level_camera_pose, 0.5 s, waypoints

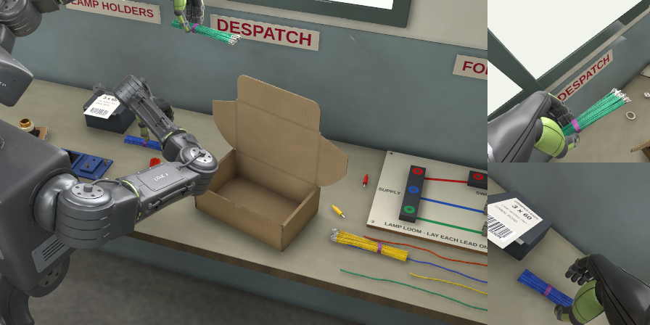R -257 1053 1390, 1 100 0, 33 -1 94, 50, tips 15 14 124, 21 80 125, 4 80 125, -12 80 122, -27 82 110. L -130 745 1411, 17 98 -12, -57 0 -82, 19, tips 15 -29 124, 21 -64 125, 4 -62 125, -13 -61 122, -28 -60 109. Base. Camera 1114, 0 64 76, 100 0 0
R436763597501600500533499594050t500500500i500500500m500500500r500500500l500500500 L468686603517598488443500418019t500500500i500500500m500500500r500500500l500500500 B500500500

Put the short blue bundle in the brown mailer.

R435774597500600500532500595038t500507500i500495500m500496499r500496500l500495500 L468686603517598488443500418004t499481493i500511496m501507497r500502499
